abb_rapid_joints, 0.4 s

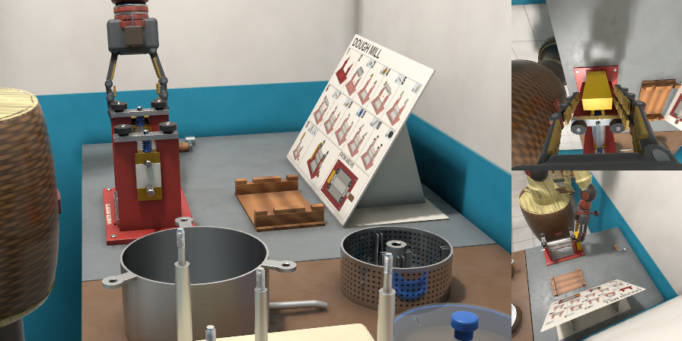R joints -26 -4 44 115 -21 34 141, 364 104 152, -2 -23 -97, 99 -11 0, 72. Torso joints 262. Camera 126 -1412 523, 28 91 -30, 95 -30 -1
MoveAbsJ [-26.2,-3.6,43.9,114.6,-21.0,33.8,140.8], vmax, fine, tool0;
g_MoveTo 72.4;
Set_torso [262.1];

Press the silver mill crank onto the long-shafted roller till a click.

MoveAbsJ [-29.2,-5.5,39.3,114.0,-17.1,40.1,135.4], vmax, fine, tool0;
g_MoveTo 38.4;
